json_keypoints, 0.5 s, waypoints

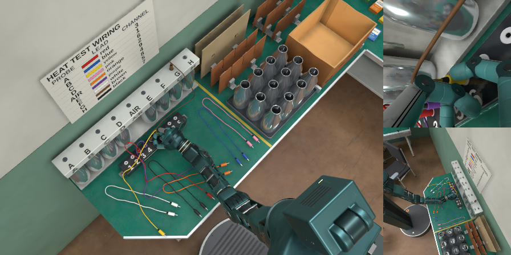R 682 -109 64, 89 6 -46, -46 5 -89, 21, tips 0 29 104, 12 7 135, -12 7 135. Base. Camera 190 252 1505, 24 -30 -92, -77 -64 1
{"arm": {"points": [575.3, -115.3, 119.3, 691.3, -109.6, 82.7, 672.4, -107.6, 46.2], "thumb": [0.0, 29.1, 104.2], "index": [11.5, 6.7, 135.0], "middle": [-12.2, 7.0, 135.1]}, "base": [0.0, 0.0, 0.000]}

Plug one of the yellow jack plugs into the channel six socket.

{"arm": {"points": [565.0, -110.8, 136.7, 681.6, -107.6, 101.5, 662.5, -107.9, 63.7], "thumb": [0.0, 24.7, 107.0], "index": [14.7, 8.6, 135.2], "middle": [-15.2, 8.9, 135.3]}, "base": [0.2, 0.0, 0.000]}
